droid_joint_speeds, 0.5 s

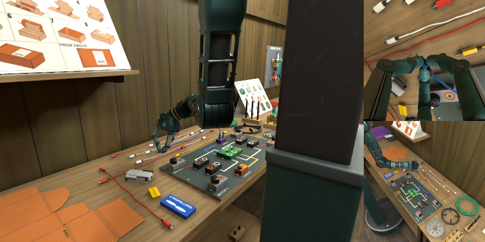R joints 41 3 89 58 -77 100, 439 -130 60, 27 18 -95, -79 -52 -32, 8, tips 0 -11 150, 11 6 151, -12 7 151. Torso joints 766. Base. Camera -155 391 396, 65 -71 -27, -75 -67 -3

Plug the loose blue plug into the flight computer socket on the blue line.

[0.05, -0.16, 0.67, -0.27, -0.25, -0.01, 0.97, 0.000, 0.007, -0.005, -0.008, -0.004, -0.010, 0.009, -0.004, -0.010, 0.000, 0.000, 0.000, 0.000]
